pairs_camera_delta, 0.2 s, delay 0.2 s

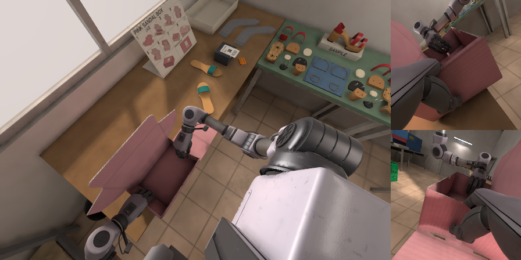R -45 132 732, 8 71 70, -55 62 -56, 0, tips 14 39 123, 21 51 124, 5 53 125, -11 54 122, -29 50 110. L -222 335 655, 7 26 96, -55 82 -17, 18, tips 14 -39 123, 23 -72 125, 5 -73 125, -13 -73 121, -34 -73 109. Base. Camera 1591, 0 -36 -93

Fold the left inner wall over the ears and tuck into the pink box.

R: position x=+1 y=+4 z=+4 rotation rx=-0.6 ry=+0.6 rz=+0.1 grip=+1 thumb thumb_x=+3 thumb_y=+26 thumb_z=-12 index index_x=-2 index_y=-18 index_z=-10 middle middle_x=+0 middle_y=-16 middle_z=-11 ring ring_x=+0 ring_y=-6 ring_z=-2 little little_x=+0 little_y=+1 little_z=+0 | L: position x=-2 y=+3 z=-3 rotation rx=+3.6 ry=+1.9 rz=-0.9 grip=-15 thumb thumb_x=+6 thumb_y=-28 thumb_z=-14 index index_x=-1 index_y=+15 index_z=-4 middle middle_x=+0 middle_y=+7 middle_z=-2 ring ring_x=+0 ring_y=+3 ring_z=-1 little little_x=+0 little_y=+2 little_z=+0 | base forward=+0 left=+0 turn_left=+0.0
